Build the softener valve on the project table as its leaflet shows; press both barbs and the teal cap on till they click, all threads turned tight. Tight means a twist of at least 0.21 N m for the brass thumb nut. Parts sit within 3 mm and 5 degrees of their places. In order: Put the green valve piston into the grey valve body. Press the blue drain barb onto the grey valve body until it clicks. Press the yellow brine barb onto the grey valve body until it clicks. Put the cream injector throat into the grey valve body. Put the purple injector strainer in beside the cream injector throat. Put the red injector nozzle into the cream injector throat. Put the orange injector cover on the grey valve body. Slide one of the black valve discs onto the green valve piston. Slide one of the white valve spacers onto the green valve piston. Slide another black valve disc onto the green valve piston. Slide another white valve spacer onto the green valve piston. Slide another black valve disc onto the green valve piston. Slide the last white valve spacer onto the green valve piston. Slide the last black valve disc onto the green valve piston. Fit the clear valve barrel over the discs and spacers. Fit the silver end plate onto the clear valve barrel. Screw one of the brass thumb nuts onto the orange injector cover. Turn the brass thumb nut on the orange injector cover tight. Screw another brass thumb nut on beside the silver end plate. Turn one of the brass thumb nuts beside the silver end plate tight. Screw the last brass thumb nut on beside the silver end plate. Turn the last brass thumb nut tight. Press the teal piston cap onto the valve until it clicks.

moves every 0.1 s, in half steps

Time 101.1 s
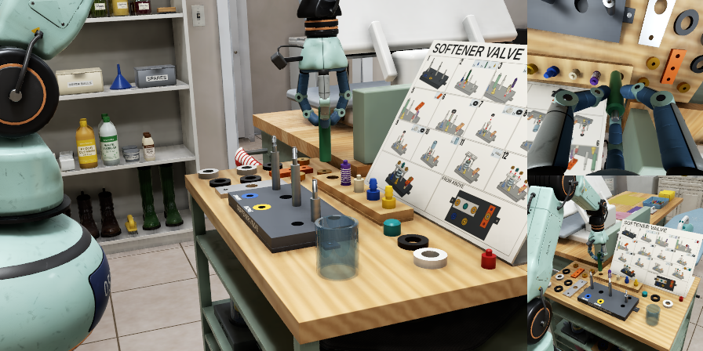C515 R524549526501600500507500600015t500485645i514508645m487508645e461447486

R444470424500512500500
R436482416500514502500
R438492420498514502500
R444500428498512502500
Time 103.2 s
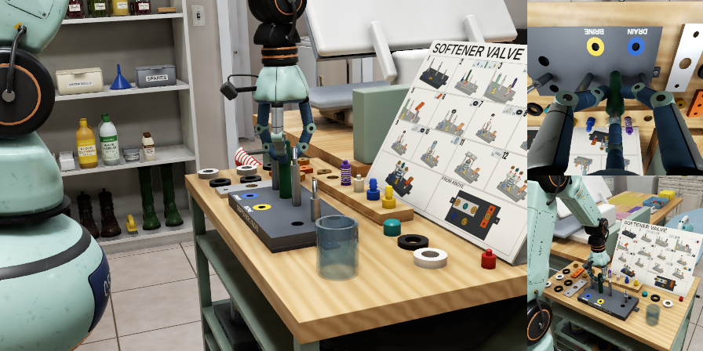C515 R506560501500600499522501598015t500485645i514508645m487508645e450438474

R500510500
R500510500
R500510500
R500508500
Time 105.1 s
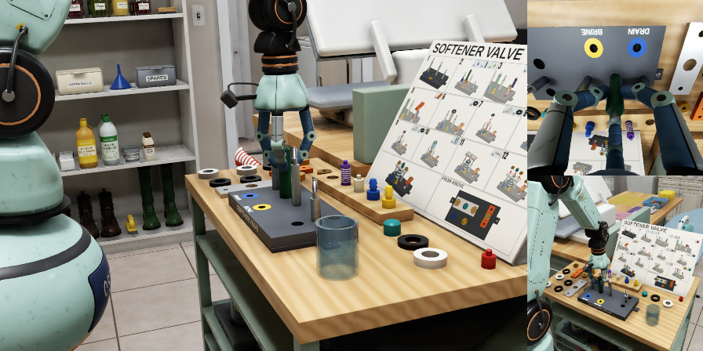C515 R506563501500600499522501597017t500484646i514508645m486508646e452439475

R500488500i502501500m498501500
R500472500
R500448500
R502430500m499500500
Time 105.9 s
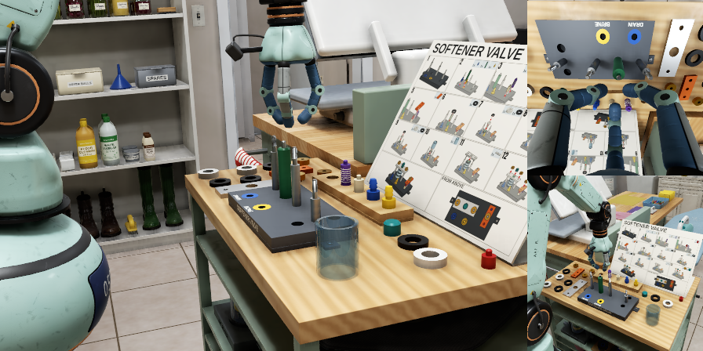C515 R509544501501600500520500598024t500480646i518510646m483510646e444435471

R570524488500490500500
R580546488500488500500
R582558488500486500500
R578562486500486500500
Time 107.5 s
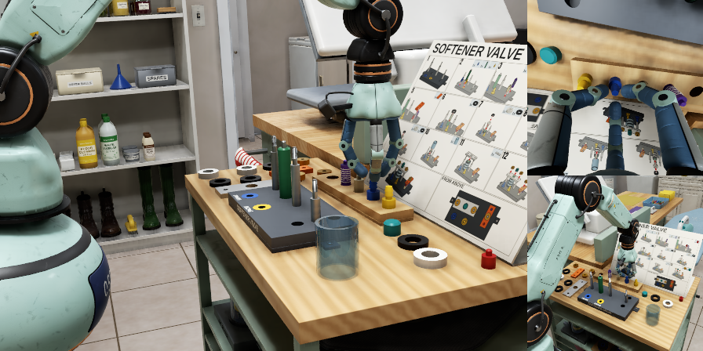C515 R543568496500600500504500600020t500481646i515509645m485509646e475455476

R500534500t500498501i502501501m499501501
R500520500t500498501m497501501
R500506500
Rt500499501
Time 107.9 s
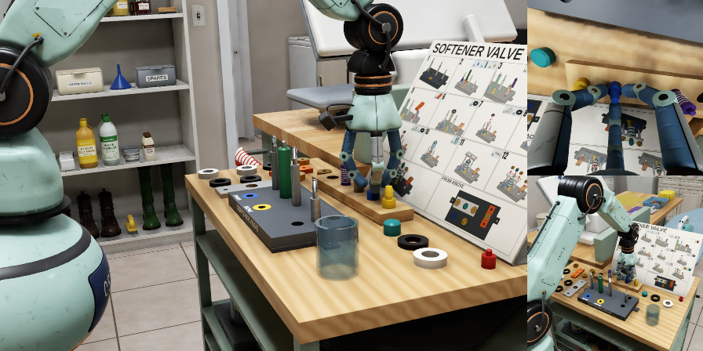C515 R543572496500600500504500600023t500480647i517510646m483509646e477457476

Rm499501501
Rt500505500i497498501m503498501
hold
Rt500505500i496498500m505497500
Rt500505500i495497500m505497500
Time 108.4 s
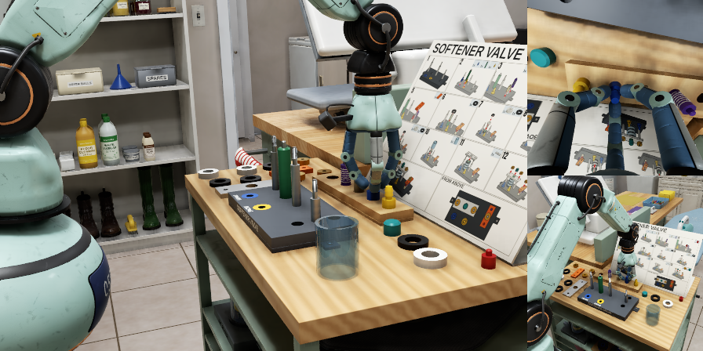C515 R543572496500600500504500600014t500486647i514508647m487507647e477457476

Rt500505500i495497500m505497500
Rt500505500m505497500
Rt500503498i496498497m505498497
Rt500507496i490494494m511494493
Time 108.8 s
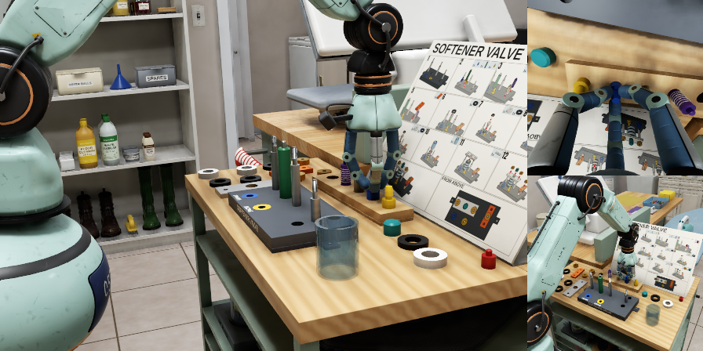C515 R543572496500600500504500600009t500488647i512507647m489506647e477457476

Rt500512493i484491490m516491489
Rt500513493i484491490m517491489
R500498500m516491490
R500486500t500512494
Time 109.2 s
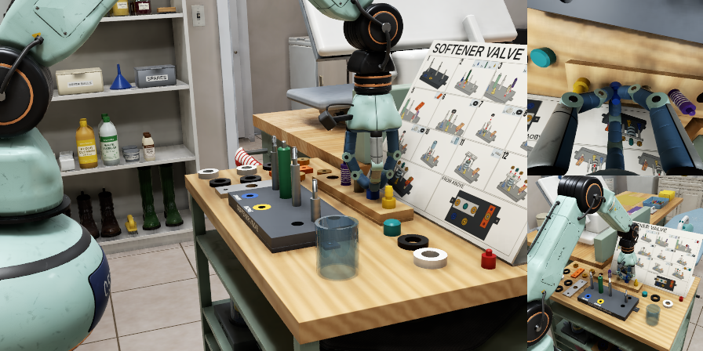C515 R543572496500600500504500600007t500489646i511506646m490505646e477457476

R498470500
R492448500500498500500
R484430504500494500500
R464420507498486500500
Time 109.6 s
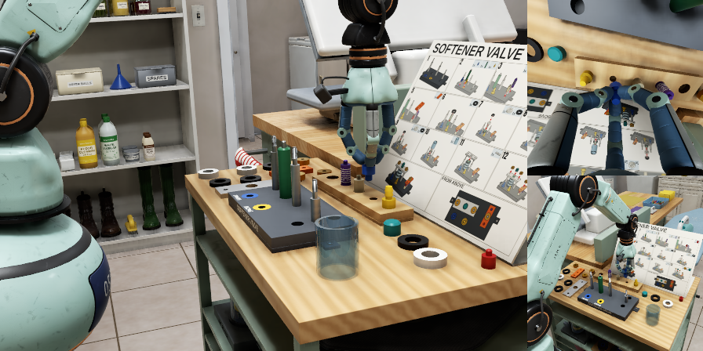C515 R540559496500600500501500600007t500489646i511506646m490505646e471451475

R444422510498480500500
R430426514500474500500
R422434516500472502500
R418436516500470502500
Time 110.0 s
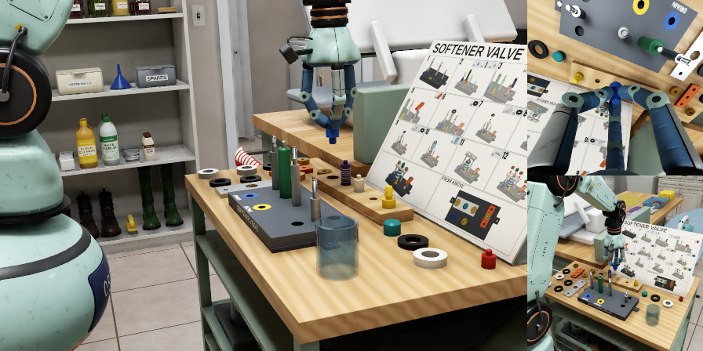C515 R526545499501600500484500599007t500489646i511506646m490505646e455440473

R416438516500470502500
R416450516500472502500
R413464518500472502500
R424488516500476502500
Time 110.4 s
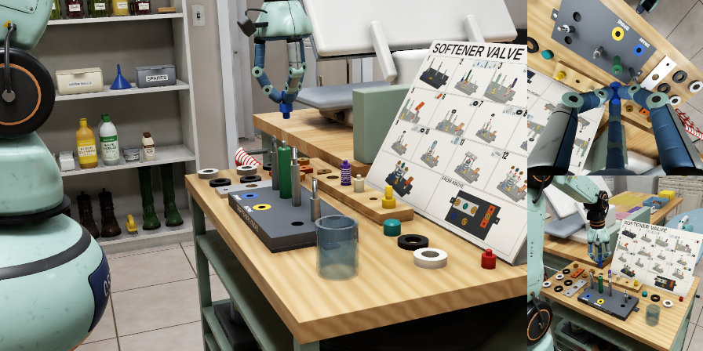C515 R506534502501600500461500592007t500489646i511506646m490505646e438433469

R440514512500480502500
R450542511500480502500
R456564509500478502500
R460582509500476500500
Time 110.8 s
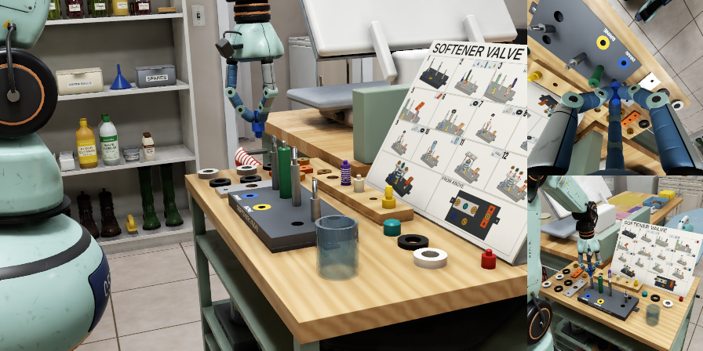C515 R495545505500600499446501584007t500489646i511506646m490505646e434431468

R464592507502478500500
R476584503502486500500
R486576502500492500500
R494558502
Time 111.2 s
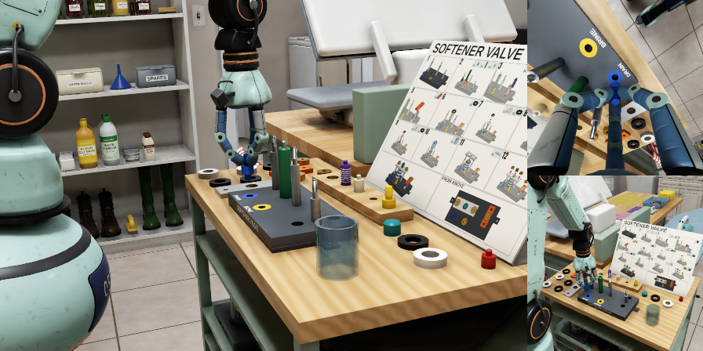C515 R490563505500600500438500579007t500489646i511506646m490505646e442434473

R500538500
R500520498
R500512500
R500504500
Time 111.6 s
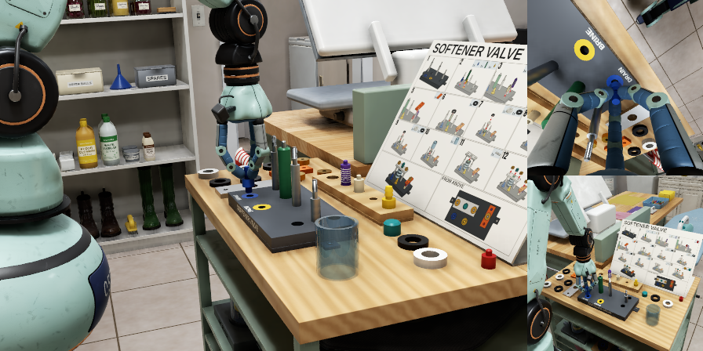C515 R490567505500600500439500579007t500489646i511506646m490505646e446436475

hold
hold
R500500500
R502502500502500502500
R502506498
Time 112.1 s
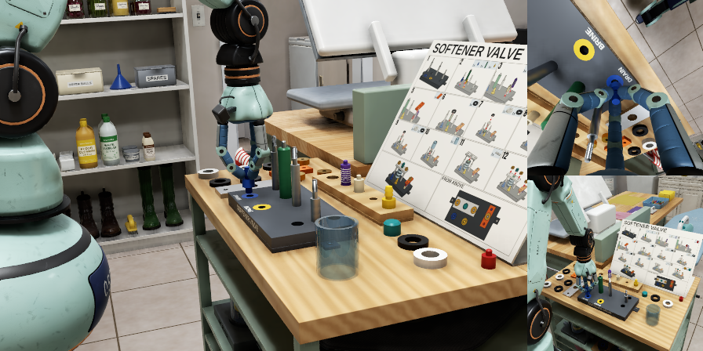C515 R490567505500600501439499579007t500489646i511506646m490505646e446436475

R502508498
R500510500
R500510502
R500510500
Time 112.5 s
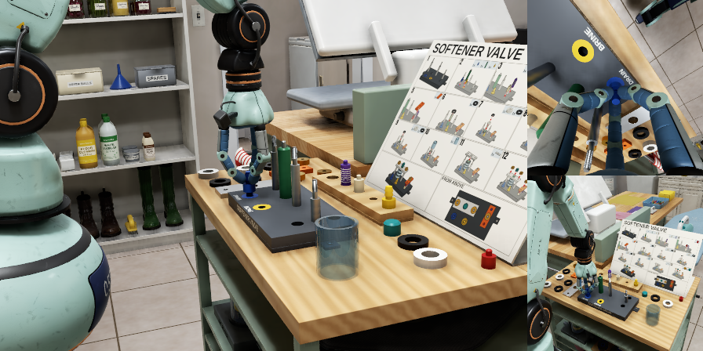C515 R490569505499600501439499579007t500489646i511506646m490505646e448437476

R500510500
R500510500
R500510500
R500510500
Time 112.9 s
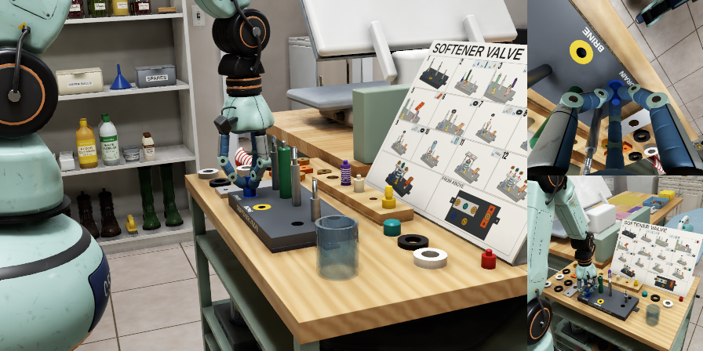C515 R490571505500600501439499579007t500489646i511506646m490505646e449438477

R500500500
hold
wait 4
R500506500
R500510500
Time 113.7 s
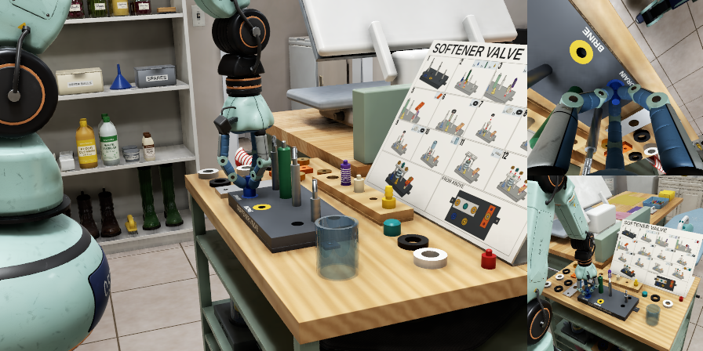C515 R490571505500600501439499579007t500489646i511506646m490505646e449438477

R500514500
R500518500500500500500
R500520500
R498524500
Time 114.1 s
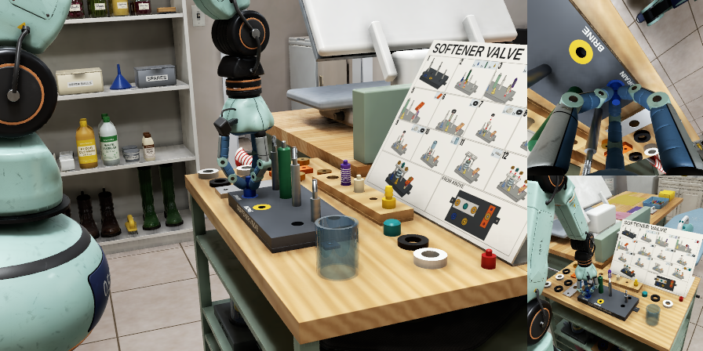C515 R490572505500600501439499579007t500489646i511506645m490505646e450438477

R498530500
R498532500
R498532500
hold
R498524498
R498514498
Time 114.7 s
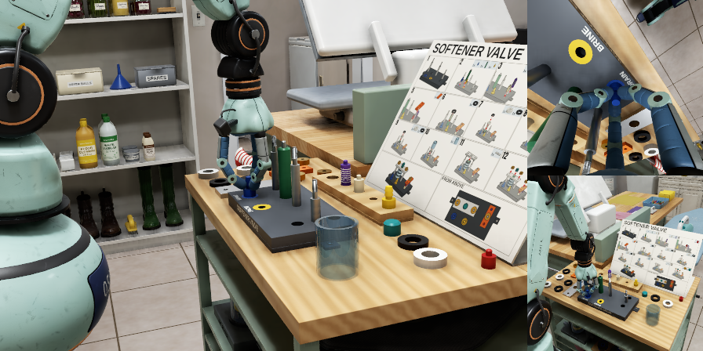C515 R490572505500600501439499579007t500489646i511506645m490505645e450438478

R498508500
R498502500
R500502500
R500502500
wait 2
R498500500
hold
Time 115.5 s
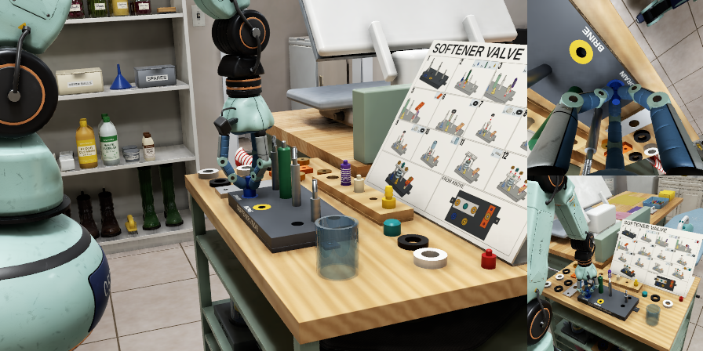C515 R490572505500600501439499579007t500489646i511506646m490505646e449438477

hold
R500498500
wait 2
Rt500509495i488493493m513493492
R498498500500502500500t500503499i496498498m504498498
Rt500499500i501501500m499501500
R500496500t500497500i503502500m497502500
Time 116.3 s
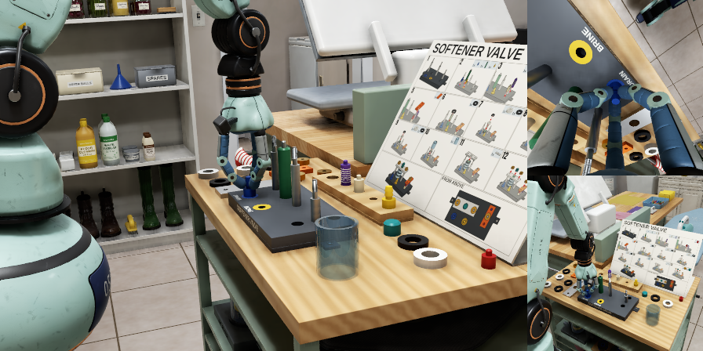C515 R490571505500600501439499579009t500488647i512506646m489506646e449438477

R500484500t500495500i504503500m496502500
R500468500t500493500i505503500m495503500
R502448500i503502500
R504430498t500497500
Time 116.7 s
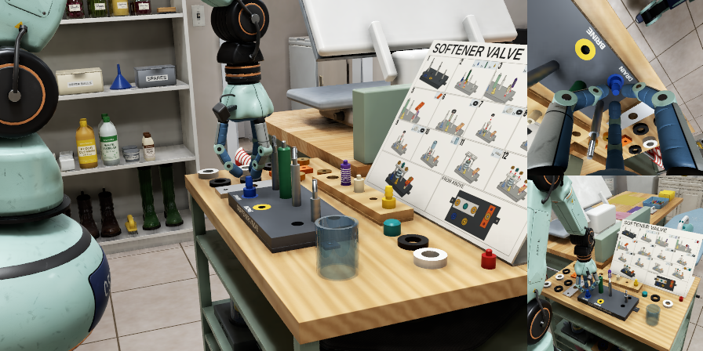C515 R491564505500600501439499579021t500481647i517509646m484509646e444435474

R514422494
R526422489
R540444485
R553466479
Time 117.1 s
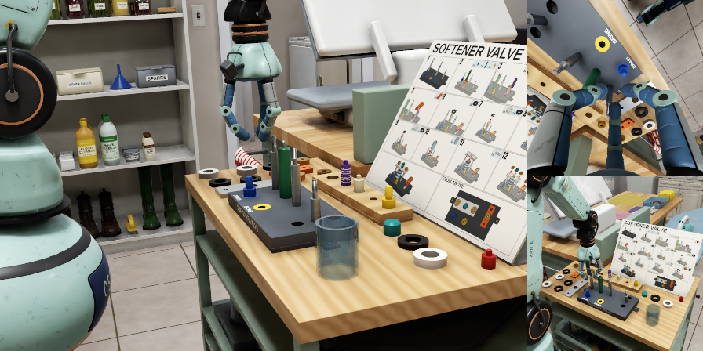C515 R496549503500600501439499579023t500480647i517510646m483509647e437432469

R569486474
R585494468
R587504466
R579512468
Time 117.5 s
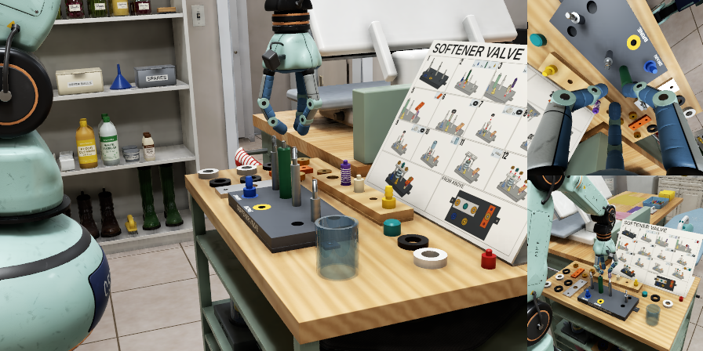C515 R510547498499600501439499579023t500480647i517510646m483509647e447436470

R577526470498500498500
R581540470
R583548470
R581548468
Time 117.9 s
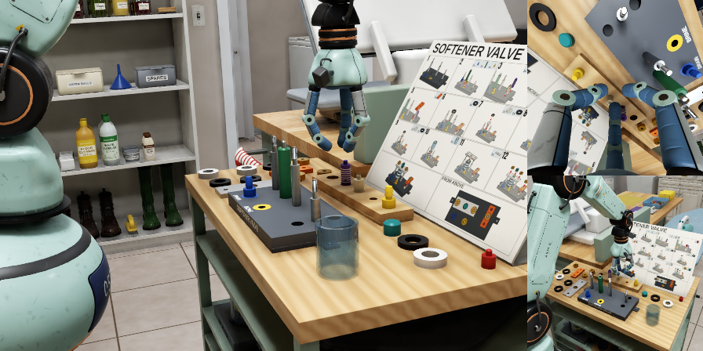C515 R530555490499600500439499579023t500480647i517510646m483509647e462444471

R575546470
R567540474
R549530481
R532520487
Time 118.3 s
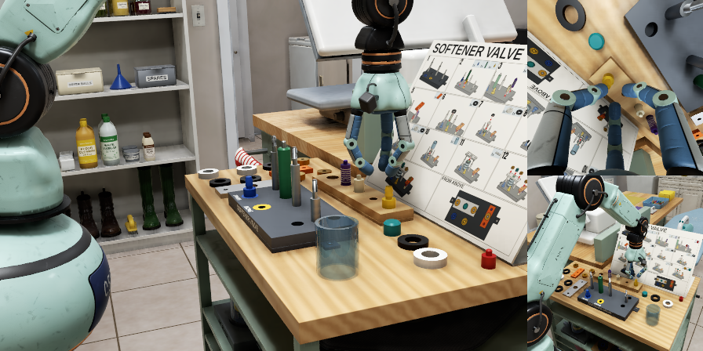C515 R545563485499600500439499579023t500480647i517510646m483509647e474453471

R514508494
R504502500
hold
hold
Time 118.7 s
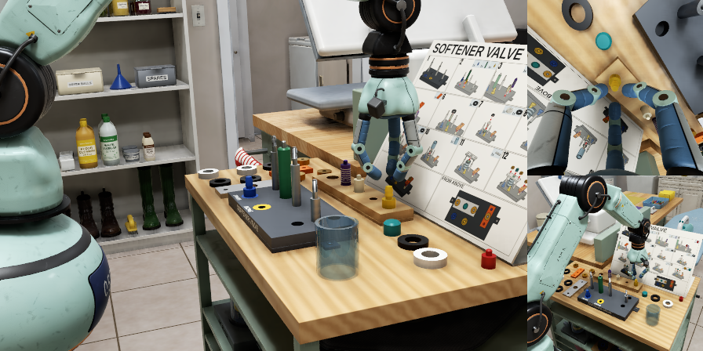C515 R547564484500600500439500579023t500480647i517510646m483509647e475454471

R500516500
R500530500
R500536502
R500534502
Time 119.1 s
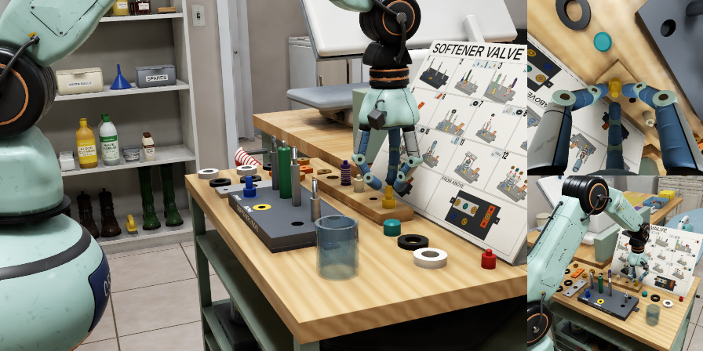C515 R547569484500600500439500579023t500480647i517510646m483509647e478457471

R500520500
hold
R500500500
hold
Rt500505500i497498500m505498500
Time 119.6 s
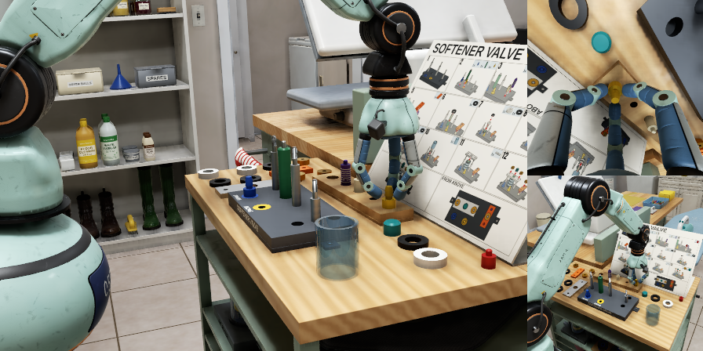C515 R547572484500600500439500579023t500480647i517510646m483509647e479458471

hold
Rt500505500i496498501m505498500
Rt500505500i496498500m505497500
Rt500505500i496498500m505497500
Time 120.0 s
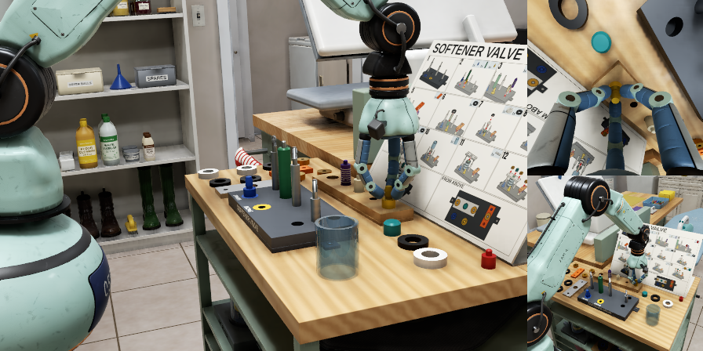C515 R547572484500600500439500579013t500486647i513508647m488507647e479458471

Rt500505500i495497500m505497500
Rt500503498i496497498m504497497
Rt500507495i490494493m510494493
Rt500512493i484491489m516491489
